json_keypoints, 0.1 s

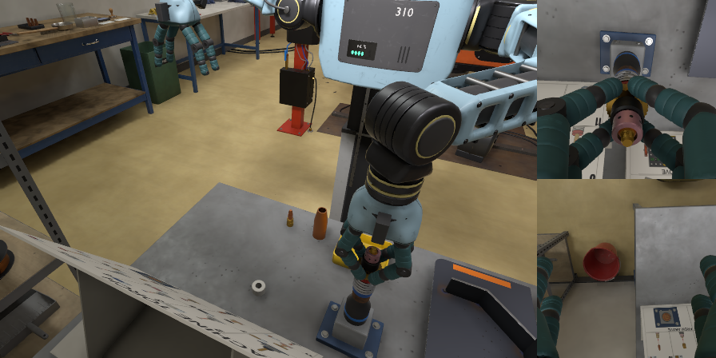R 366 -372 347, 0 0 -100, 0 100 0, 112, tips 19 -66 131, 19 66 131, -19 66 131, -19 -66 131. L 592 123 191, 0 0 -100, -8 100 0, 3, tips 21 8 129, 19 -11 130, -19 -9 130, -19 10 129. Base. Camera 914 136 554, -71 -39 -59, -48 88 0
{"right": {"points": [366.0, -372.1, 466.8, 365.7, -437.8, 346.7, 366.0, -306.1, 346.9], "thumb": [18.6, -65.9, 131.1], "index": [18.6, 65.8, 131.2], "middle": [-18.6, 65.8, 131.2], "ring": [-18.6, -65.8, 131.2]}, "left": {"points": [591.9, 123.2, 310.9, 591.3, 134.7, 190.9, 593.1, 111.7, 190.9], "thumb": [20.6, 8.5, 128.8], "index": [18.6, -10.8, 129.6], "middle": [-18.6, -8.8, 129.8], "ring": [-18.6, 10.0, 129.5]}, "base": [0.0, 0.0, 0.000]}

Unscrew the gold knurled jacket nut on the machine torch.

{"right": {"points": [365.5, -372.2, 466.9, 365.3, -437.7, 346.7, 365.6, -306.0, 347.1], "thumb": [18.6, -65.8, 131.2], "index": [18.6, 65.7, 131.2], "middle": [-18.6, 65.7, 131.2], "ring": [-18.6, -65.7, 131.2]}, "left": {"points": [592.1, 123.5, 312.2, 587.5, 132.6, 192.2, 597.0, 115.0, 192.2], "thumb": [18.6, -7.2, 120.1], "index": [18.6, 16.3, 113.6], "middle": [-18.6, 18.2, 112.8], "ring": [-18.6, -16.8, 113.5]}}
